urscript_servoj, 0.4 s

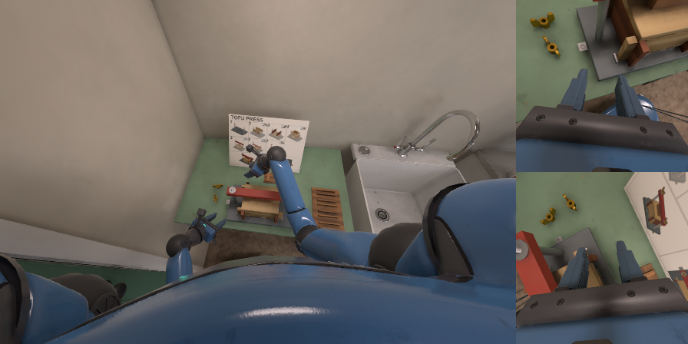R joints -11 11 99 23 -87 136, 551 -34 157, 28 46 -84, 85 -53 0, 44. L joints 7 -33 124 36 -61 123, 350 132 107, 55 -45 -70, -64 -76 -1, 44. Torso joints 758. Base. Camera 99 -10 870, 53 -7 -85, -14 -99 0
servoj([-0.1940, 0.1863, 1.7301, 0.4067, -1.5110, 2.3821]) # right
rq_move(136) # right
servoj([0.1190, -0.5840, 2.1616, 0.6305, -1.0665, 2.1538]) # left
rq_move(136) # left
set_torso([0.758])
set_base([0.000, 0.000, 0.0000])

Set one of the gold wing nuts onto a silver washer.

servoj([-0.3053, 0.3101, 1.3758, 0.5304, -1.2817, 2.1861]) # right
servoj([0.1197, -0.5839, 2.1614, 0.6316, -1.0670, 2.1528]) # left
